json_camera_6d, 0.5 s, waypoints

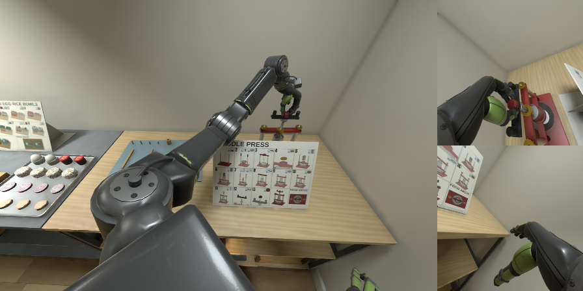R 354 405 409, 46 35 82, 64 -77 -3, 96, tips 15 -12 123, 21 106 124, 4 106 125, -13 107 122, -28 104 102. L 306 -148 657, 1 74 67, -95 23 -24, 17, tips 16 -31 124, 24 -63 125, 6 -64 125, -10 -42 57, -22 -42 51. Base. Head 51 43. Camera 647, 0 -74 -68
{"right": {"position": [0.354, 0.405, 0.409], "rotation": [-0.615, -0.539, 0.576, 0.642, -0.766, -0.031], "gripper": 0.096, "thumb": [0.015, -0.012, 0.123], "index": [0.021, 0.106, 0.124], "middle": [0.004, 0.106, 0.125], "ring": [-0.013, 0.107, 0.122], "little": [-0.028, 0.104, 0.102]}, "left": {"position": [0.306, -0.148, 0.657], "rotation": [0.327, 0.635, -0.700, -0.945, 0.225, -0.237], "gripper": 0.017, "thumb": [0.016, -0.031, 0.124], "index": [0.024, -0.063, 0.125], "middle": [0.006, -0.064, 0.125], "ring": [-0.010, -0.042, 0.057], "little": [-0.022, -0.042, 0.051]}, "base": [0.000, 0.000, 0.000], "head": [0.895, 0.742]}

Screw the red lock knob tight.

{"right": {"position": [0.355, 0.405, 0.409], "rotation": [-0.615, -0.538, 0.577, 0.642, -0.766, -0.031], "gripper": 0.096, "thumb": [0.015, -0.012, 0.123], "index": [0.021, 0.106, 0.124], "middle": [0.004, 0.106, 0.125], "ring": [-0.013, 0.107, 0.122], "little": [-0.028, 0.104, 0.102]}, "left": {"position": [0.307, -0.148, 0.655], "rotation": [0.942, 0.225, -0.249, -0.336, 0.636, -0.695], "gripper": 0.024, "thumb": [0.017, -0.028, 0.124], "index": [0.024, -0.066, 0.125], "middle": [0.006, -0.067, 0.125], "ring": [-0.010, -0.041, 0.058], "little": [-0.021, -0.041, 0.052]}, "base": [0.000, 0.000, 0.000], "head": [0.892, 0.741]}
